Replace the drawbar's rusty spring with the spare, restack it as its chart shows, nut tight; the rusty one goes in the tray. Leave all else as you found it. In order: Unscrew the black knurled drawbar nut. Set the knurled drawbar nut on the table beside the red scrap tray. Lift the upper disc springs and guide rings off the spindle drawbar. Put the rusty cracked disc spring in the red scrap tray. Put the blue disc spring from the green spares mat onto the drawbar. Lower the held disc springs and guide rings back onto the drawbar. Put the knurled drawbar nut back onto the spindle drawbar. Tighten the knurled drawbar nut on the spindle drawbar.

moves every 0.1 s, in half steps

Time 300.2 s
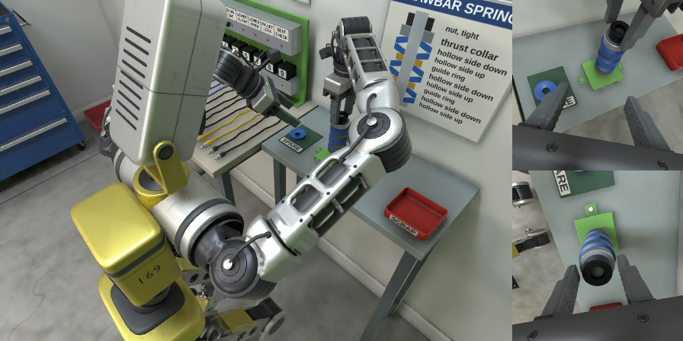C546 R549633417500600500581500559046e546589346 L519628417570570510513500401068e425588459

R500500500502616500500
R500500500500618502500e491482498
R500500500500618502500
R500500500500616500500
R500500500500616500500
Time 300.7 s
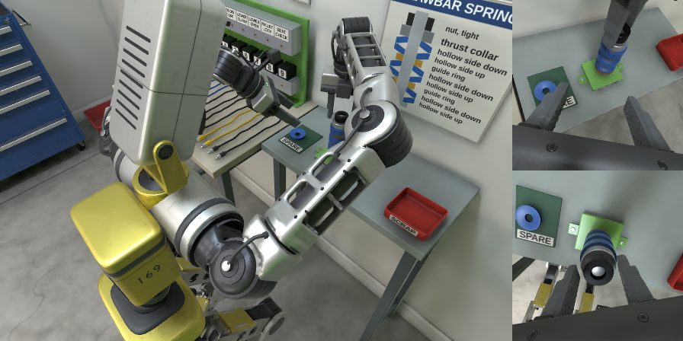C546 R549633417500600501590500456046e544585345 L519628417570570510513500401068e425588459

R500500500500616500500
R500500500500616500500
R500500500500618500500e484480502
R500500500500618502500
R500498500500616502500
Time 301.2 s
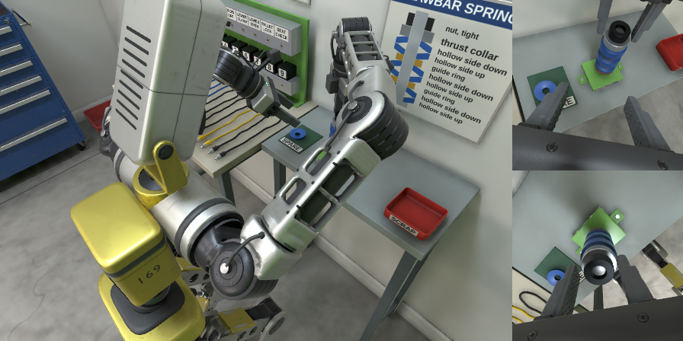C546 R549633417500600501504501400046e541581345 L519628417570570510513500401068e425588459

R500500500500616500500
R500500500500618500500
R500500500500618500500e478480503
R500500500500616502500
R500498500500608500500
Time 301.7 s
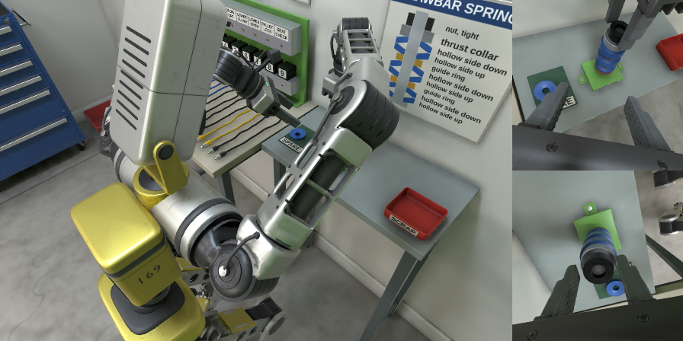C546 R549633417500600501414500449046e536576346 L519628417570570510513500401068e425588459

R500500500500568500500
R500500500500526500500
R500500500
hold
R500500500500490500460
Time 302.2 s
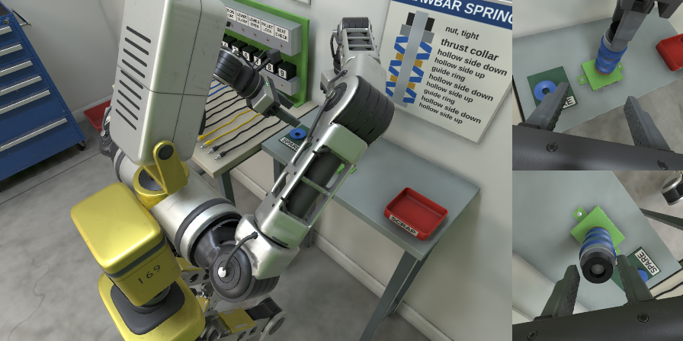C546 R549632417500600500402500478046e535575346 L519628417570570510513500401068e425588459

R500500500500450500460
R500500500500406500460
R502500500500384500490
R502500500500380500490
R502500502500380500490
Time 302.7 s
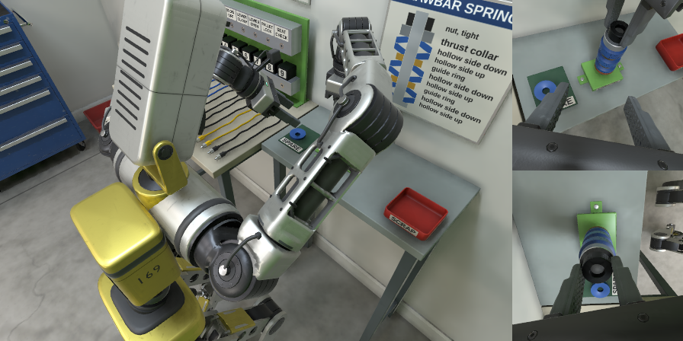C546 R549632417500600500447500415033e539579345 L519628417570570510513500401068e425588459

R502500502500380498500e512514499
R502500502500380498500
R503500503500380500500
R503500503500380500500
R503500505502380500500
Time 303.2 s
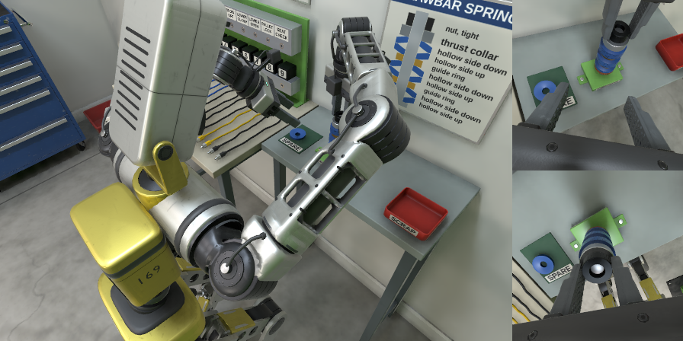C546 R549632416500600500552500415033e543584345 L519628417570570510513500401068e425588459

R503500505502380500500e508512500
R503500505502380498500
R501500506502380500500
R501500506502380500500
R501500506502380500500
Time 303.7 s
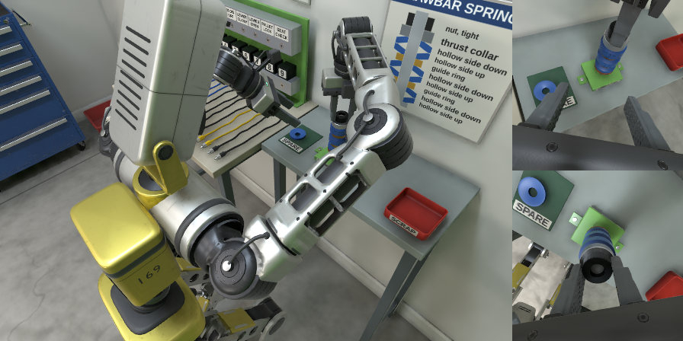C546 R549632416500600499600500509033e546588345 L519628417570570510513500401068e425588459

R499500506502380500500
R499500506502380500500
R499500506502380500500e503510503
R497500507502380500500
R497500505502378500500
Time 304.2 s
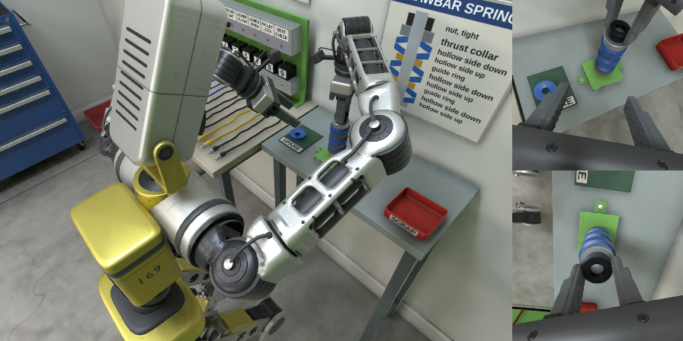C546 R550632416500600500537500593033e547591346 L519628417570570510513500401068e425589459

R497500505502378500500
R497500505500380500500
R497500503500380500500
R497500503500380500500e502506502
R497500503500378500500
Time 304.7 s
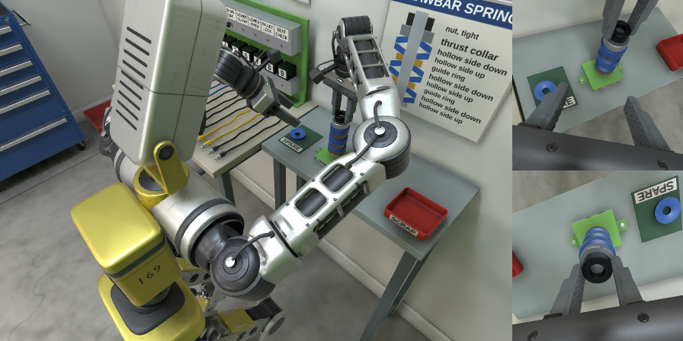C546 R549632417501600500434500575033e549594347 L519628417570570510514500401068e425588459

R498500500500386500500
R498500500500428500500
hold
R498500500500496500500
hold
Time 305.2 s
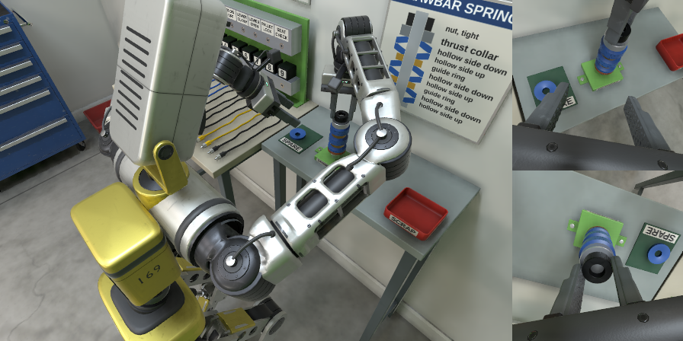C546 R549632417500600500405500530033e549596347 L519628417570570510513500401068e425588459

R498500500500508500513
R500502500500550500500
R500500500500594500500
R500500500500616502500
R500500500500620502500e495484495
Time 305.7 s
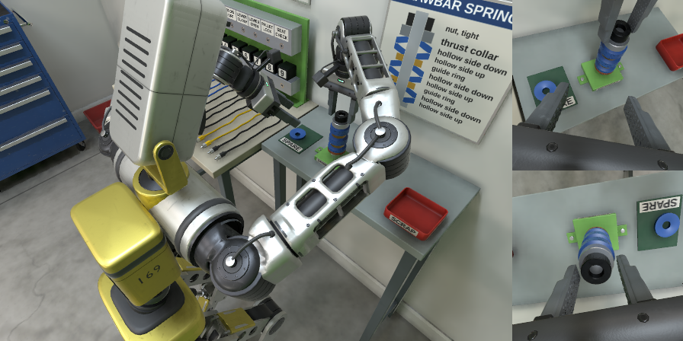C546 R549632417500600500436500577046e549595347 L519628417570570510513500401068e425588459

R502500500500620500500
R500498500500620500500
R500500500500620500500
R500500500500620500500
R500500500500620500500
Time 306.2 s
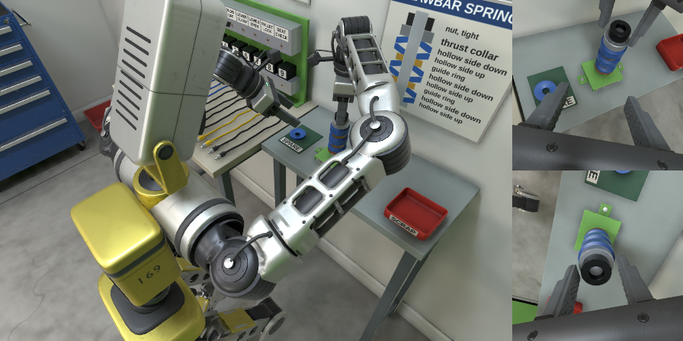C546 R549632417500600500540500592046e547591346 L519628417570570510513500401068e425588459

R500500500502620500500
R500500500502620500500e493482495
R500500500500620502500
R500500500500620502500
R500500500500620500500
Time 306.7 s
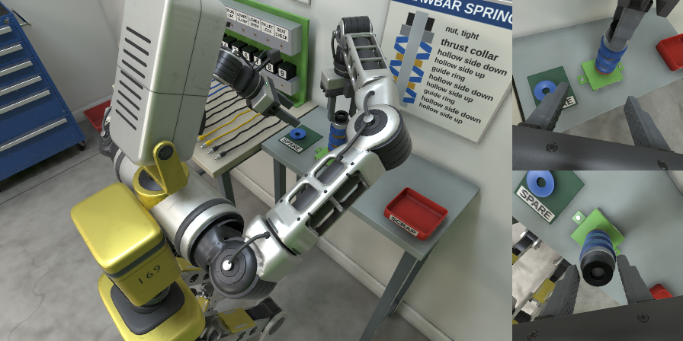C546 R549632417500600500600500506046e546588345 L519628417570570510513500401068e425588459

R500500500500620500500
R500498500500620500500e487480499
R500500500500620500500
R500500500500620500500
R500500500500620500500
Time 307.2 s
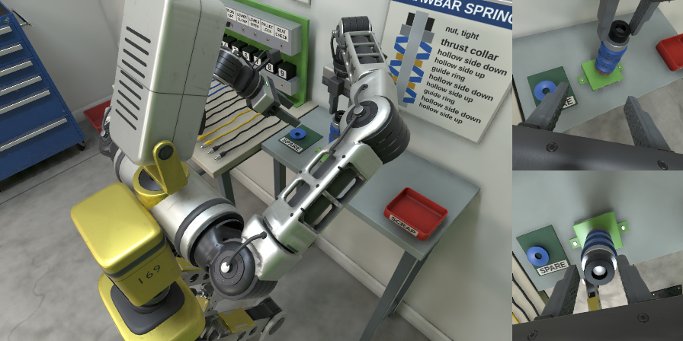C546 R549632417500600500550500413046e543583345 L519628417570570510514500401068e425588459

R500500500500620500500
R500500500500620502500e484480500
R500500500500620500500
R500498500500620500500
R500500500500620500500
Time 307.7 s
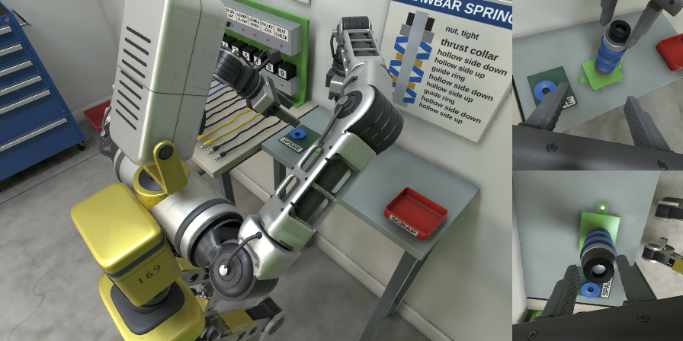C546 R549632417500600500444500417046e539579345 L519628417570570510513500401068e425588459

R500500500500618500500
R500500500500610500500
R500500500500572502500
hold
R500500500500504500500
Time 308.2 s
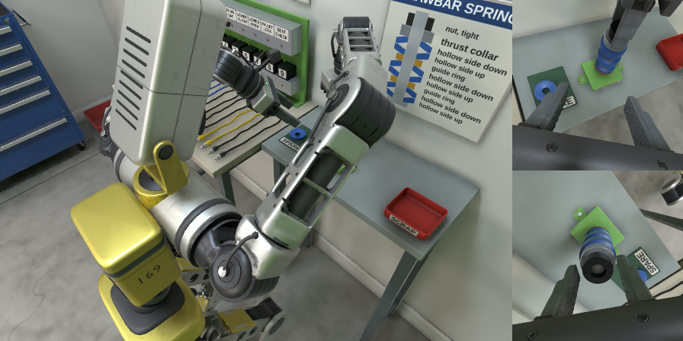C546 R549632417500600500402500478046e536576346 L519628417570570510513500401068e425588459

hold
hold
R500500500500450500460
R500500500500400500460
R502500500500382500460e516514496
R502500500500380500490
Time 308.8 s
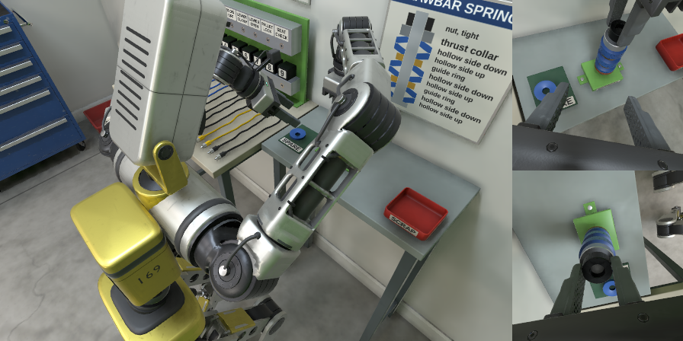C546 R549632417500600500430500429032e538578346 L519628417570570510513500401068e425588459

R502500502502380500490
R502500502502380500490
R502500502502380498500
R505500503502380500500
R503500503502380500500
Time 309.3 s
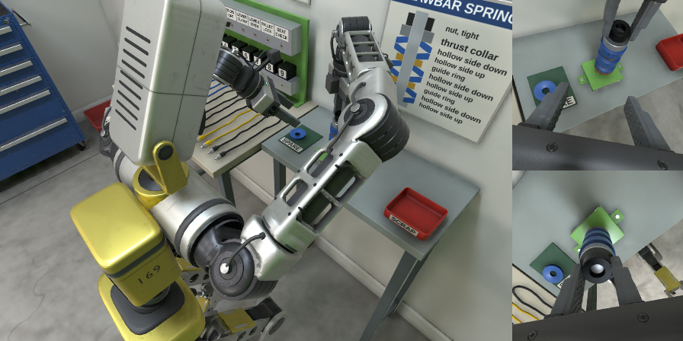C546 R549632416500600500533500405032e543583345 L519628417570570510513500401068e425588459

R503500505502380500500e508512500
R503500505502380500500
R503500505502380500500
R501500506502380500500
R501500506502380500500
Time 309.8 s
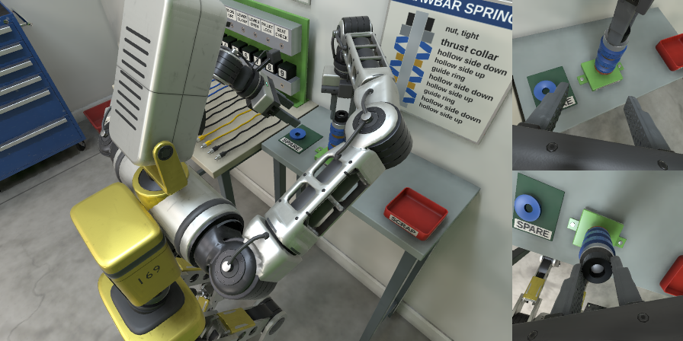C546 R549632416500600499599500487032e545587345 L519628417570570510513500401068e425588459

R502500508502380500500
R499500506502380500500
R499500506502380500500e504510501
R497500507502378500500
R497500507502378500500
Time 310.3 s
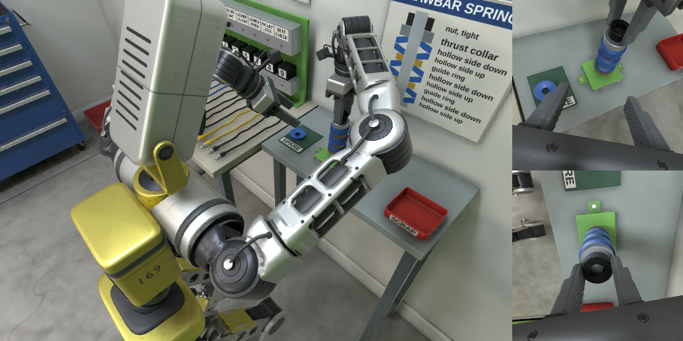C546 R550632416500600500556500583032e547591346 L519628417570570510513500401068e425588459

R497500505502380500500
R497500505500380500500
R497500505500378500500
R497500503500378502500e502506502
R497500503500380500500
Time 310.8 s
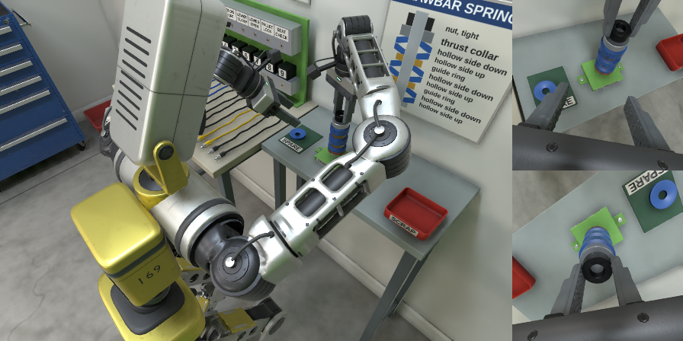C546 R550632417500600500451500587032e548594347 L519628417570570510514500401068e425588459

R497500503500380500500
R496500501500388500500
R498500500500428500500
R498500500500472500500
hold
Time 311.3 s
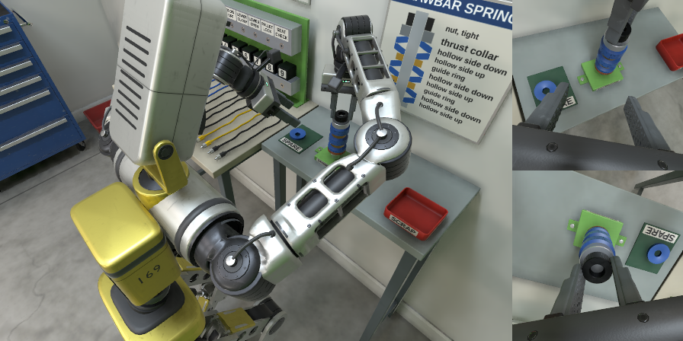C546 R549632417500600501404500529032e549596347 L519628417570570510513500401068e425588459

hold
R500500500500550500514
R500500500500600500500
R500500500500620500500
R500500500500620502500e495486495
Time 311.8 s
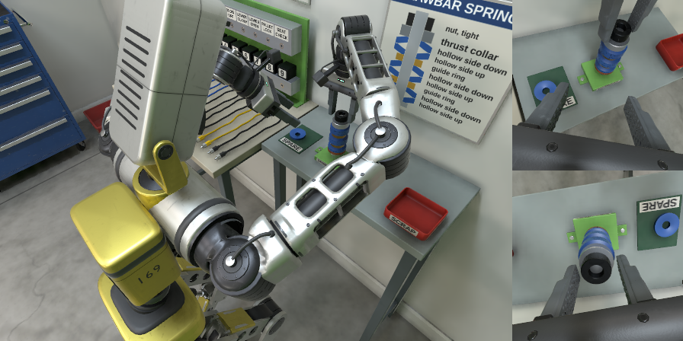C546 R549632417500600500436500576046e549595347 L519628417570570510514500401068e425588459

R500500500500620502500
R500500500500620500500
R500500500500620500500
R500500500500620500500
R500500500500620500500
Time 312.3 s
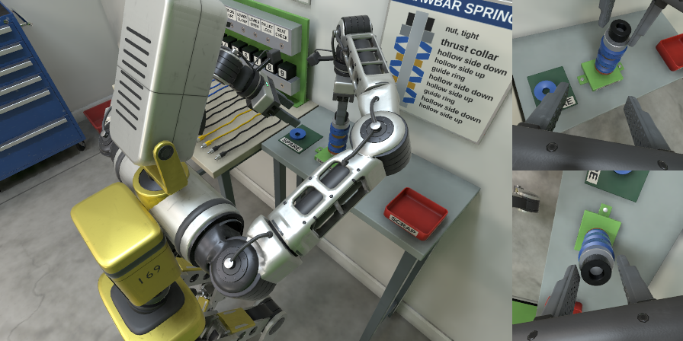C546 R549632417500600500539500592046e547592346 L519628417570570510514500401068e425588459

R500500500500620500500e493482495
R500500500500620500500
R500498500500620500500
R500500500502620500500
R500500500502620500500
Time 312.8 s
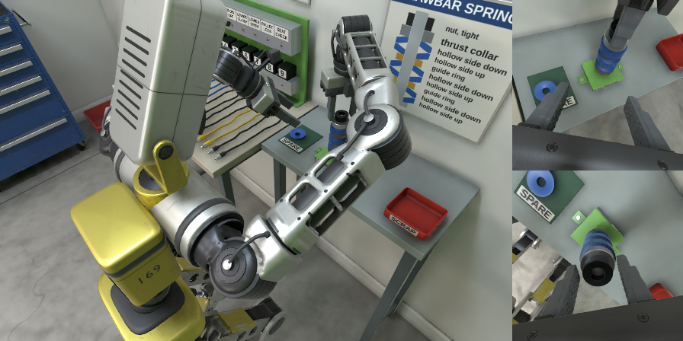C546 R549632417500600500600500506046e546588346 L519628417570570510513500401068e425588459

R500500500500620502500
R500500500500620502500e487480499
R500500500500620500500
R500500500500620500500
R500500500500620500500
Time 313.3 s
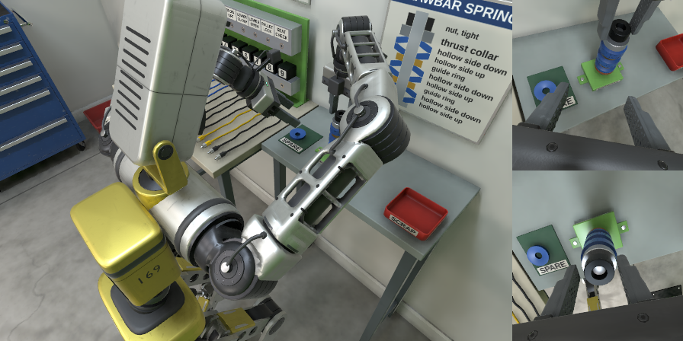C546 R549632417500600500550500413046e543583345 L519628417570570510513500401068e425588459

R500500500500620500500
R500500500500620500500
R500500500500620500500
R500498500500620502500e480480500
R500498500500620502500
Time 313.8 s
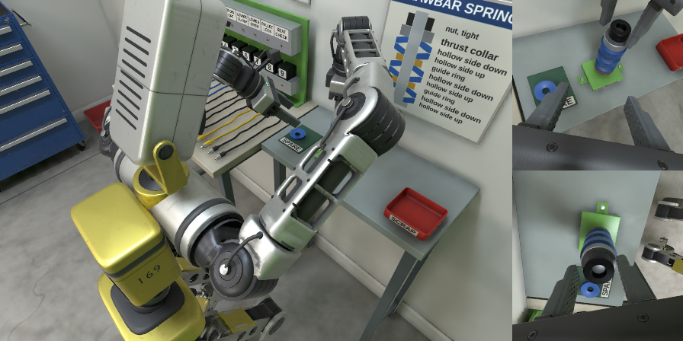C546 R549632417500600500445500417046e539579345 L519628417570570510513500401068e425588459

R500500500500620500500
R500500500500612500500
R500500500500572500500
hold
R500500500500504500500
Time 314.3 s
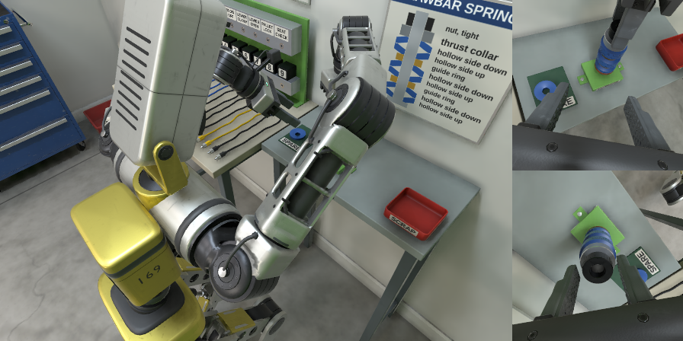C546 R549632417500600500402500478046e535576346 L519628417570570510514500401068e425588459

R500500500
hold
R500500500500492500460
R500500500500450500460
R500500500500406500460
R500502500500384500500
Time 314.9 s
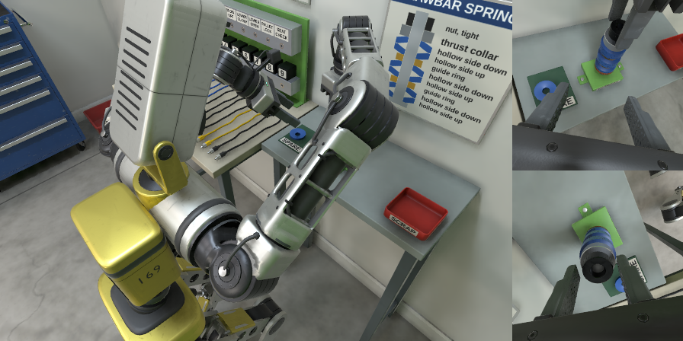C546 R549632417500600500416500446046e537577346 L519628417570570510513500401068e425588459

R500500500500380500500
R504500501500380498490e514514499
R504500501500380498490
R504500501502380500490
R505500503502380500500
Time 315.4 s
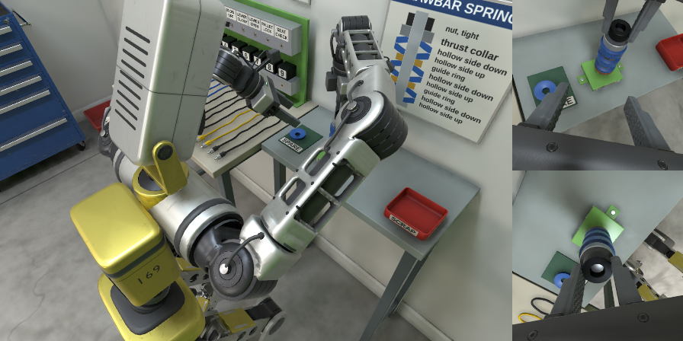C546 R549632416500600500511500401032e542582345 L519628417570570510513500401068e425588459

R505500503502380500500
R503500505502380500500
R503500505502380500500e507512503
R503500505502380500500
R504500507502380500500
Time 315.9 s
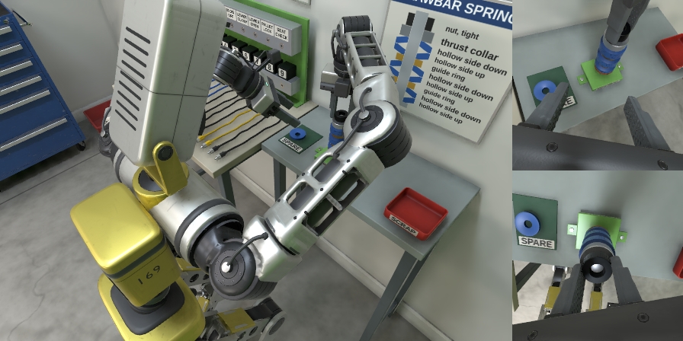C546 R549632416500600500594500465032e545586345 L519628417570570510513500401068e425588459

R502500508502380500500
R502500508502380500500
R500500508502380500500
R499500506502380500500e505510503
R497500507502378500500
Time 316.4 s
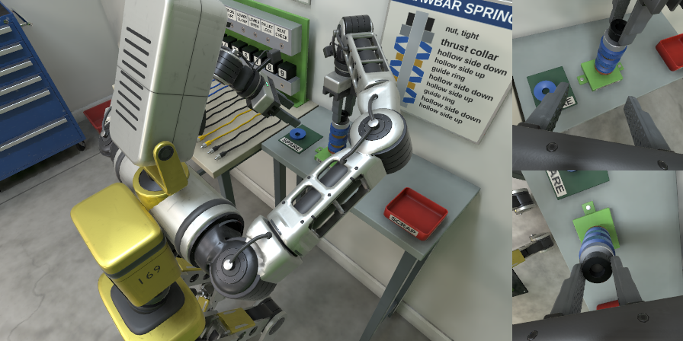C546 R550632416500600499573500568032e547590346 L519628417570570510513500401068e425588459

R497500507502378500500
R497500507502380502500
R497500505500380502500
R497500505500378500500
R497500503500378500500e502506502
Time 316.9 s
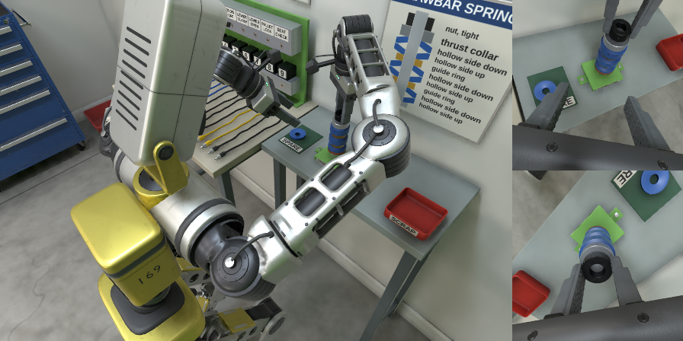C546 R550632417500600500472500596032e548594347 L519628417570570510514500401068e425588459

R497500503500380500500
R496500501500380500500
R496500501500386500500
R498500500500428500500
R498500500500474500500
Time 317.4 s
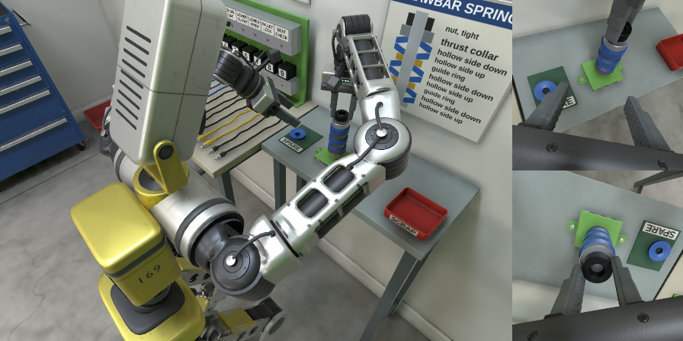C546 R549631417500600500405500531032e549596347 L519628417570570510513500401068e425588459

R498500500500496500500
hold
R500500500500508500514
R500500500500548500500
R500500500500594500500
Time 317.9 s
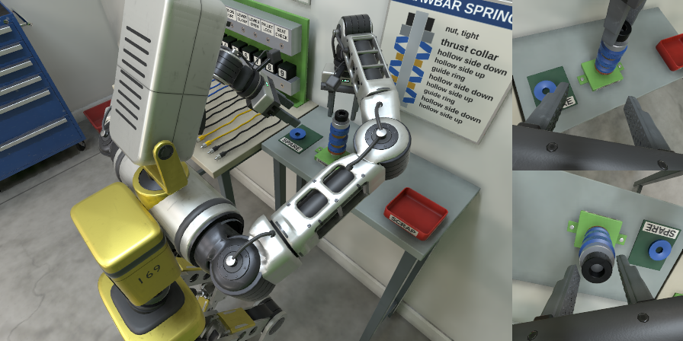C546 R549632417500600500410500543046e549596347 L519628417570570510513500401068e425588459

R500500500500616500500e495486495
R500500500500620502500
R500500500502620502500
R500500500500620500500
R500500500500620500500
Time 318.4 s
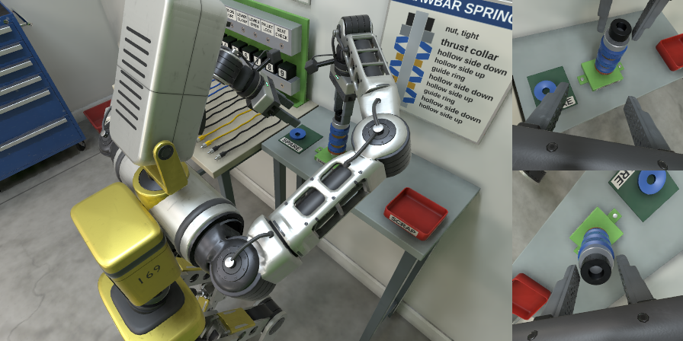C546 R549632417500600500496500600046e548593347 L519628417570570510513500401068e425588459

R500500500500620500500e493484495
R500500498500620502500
R500500500500620500500
R500500500500620500500
R500500500500620500500
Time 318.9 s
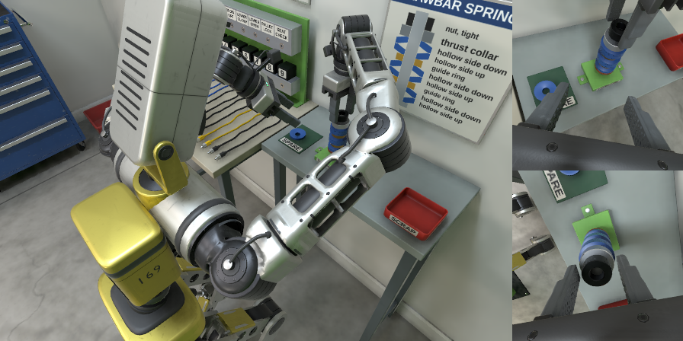C546 R549632417500600500588500548046e546589346 L519628417570570510513500401068e425588459

R500500500500620500500
R500500500502620500500e491480496
R500500500502620500500
R500498500500620500500
R500500500500620502500
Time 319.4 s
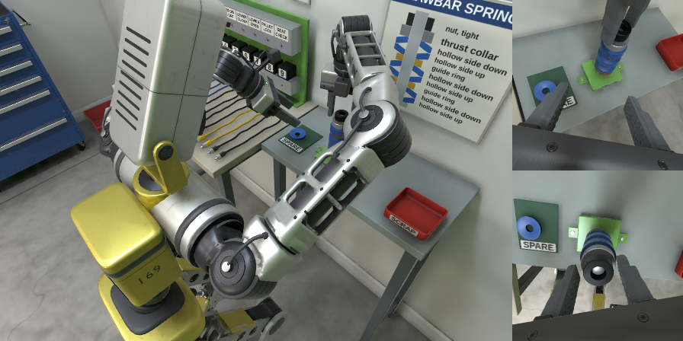C546 R549632417500600500582500443046e544585345 L519628417570570510513500401068e425588459

R500500500500620502500
R500500500500620500500
R500500500500620500500e482478502
R500500500500620500500
R500498500500620500500
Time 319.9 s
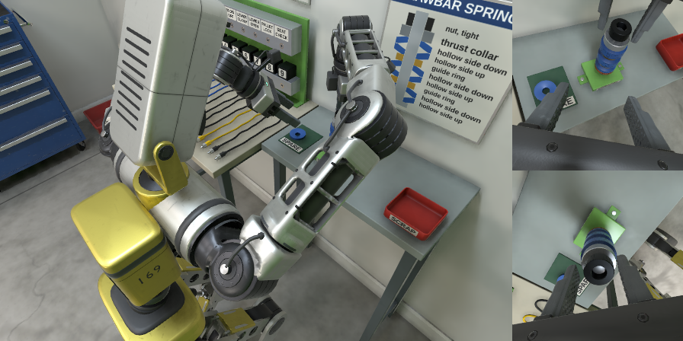C546 R549632417500600500486500401046e540581345 L519628417570570510513500401068e425589459

R500500500500620502500
R500500500500620502500
R500500500500620500500
R500500500500612500500
R500500500500572500500
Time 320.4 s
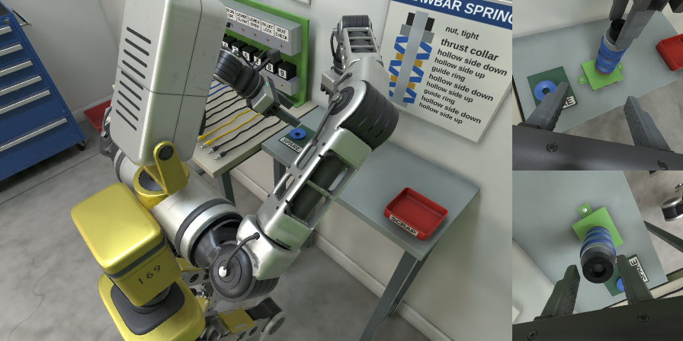C546 R549632417500600501406500466046e536577346 L519628417570570510514500401068e425589459

hold
hold
hold
R500500500500454500460
R500500500500408500460
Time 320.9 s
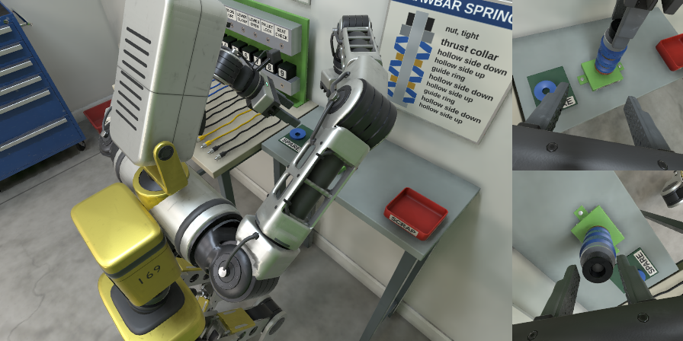C546 R549631417500600501406500466046e537577346 L519628417570570510513500401068e425589459

R502500500500390500460e514512499
R502500500500388500490
R502498500500388498490
R504498501500388498490
R504498501500388500500
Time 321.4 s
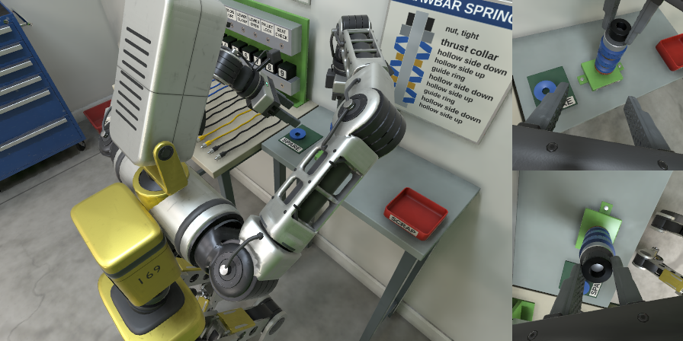C546 R549631417500600500480500402033e541581345 L519628417570570510513500401068e425589459

R505498503500388500500
R505498503500388498500
R505498505502388498500
R505498505502388498500e506508501
R503496505502388500500
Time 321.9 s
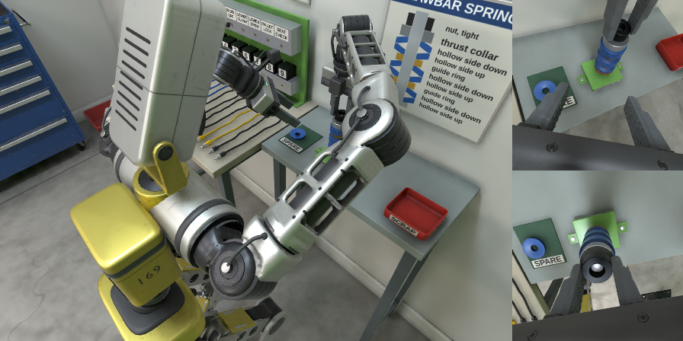C546 R549631416500600499574500433033e544585345 L519628417570570510513500401068e425588459

R504496507502388500500
R502496508502388500500
R502496508504388499500
R502496508504388499500
R500496508504388499500
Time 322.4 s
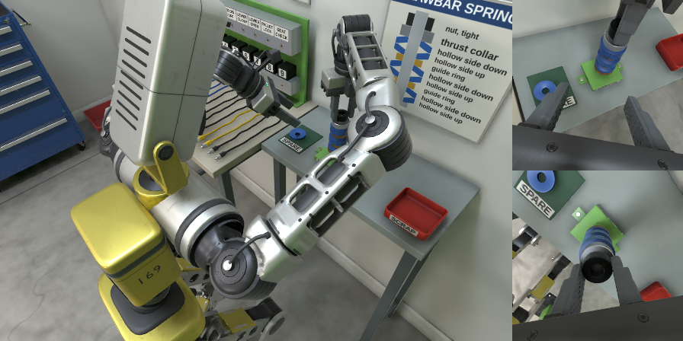C546 R549631416500600499596500529033e546589346 L519628417570570510513500401068e425588459

R499496506502388502500
R497496507502388502500e502506502
R497498507502396500500
R497498505502434500500
R497498505502474502500
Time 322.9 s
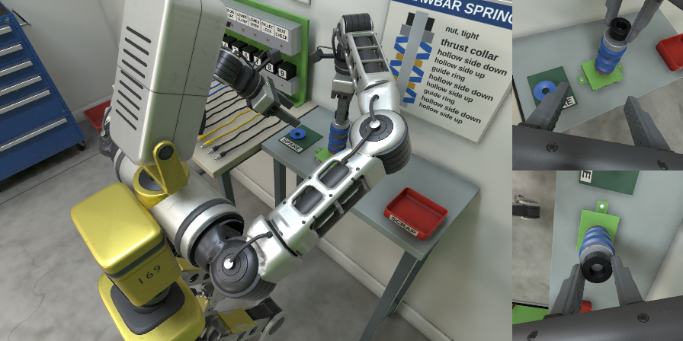C546 R550631416501600500538500593033e547591346 L519628417570570510513500401068e425588459

hold
hold
R497492505502520500500
R497486505502542500500 L502504502
R497476505502568500500 L516526500498504500500
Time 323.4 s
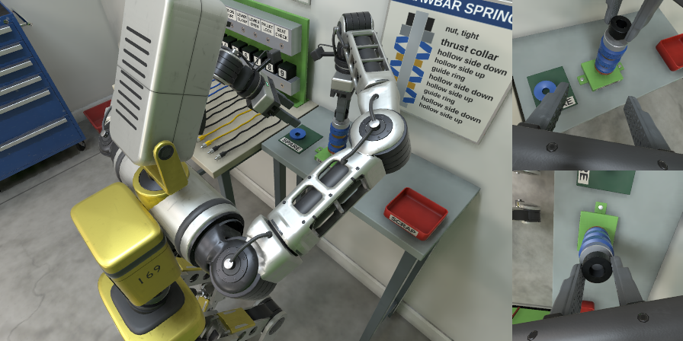C546 R549630417500600500549499587033e547590346 L519629417570570510514500401068e426588459

R500474500500584500500 L534552498498510500500
R509480494500576502500 L549572497500512502500
R517488486500558502500 L555582498500514500500
R533494474500546500500 L563584498500514500500
R542498468500540500500 L569576499500512500500
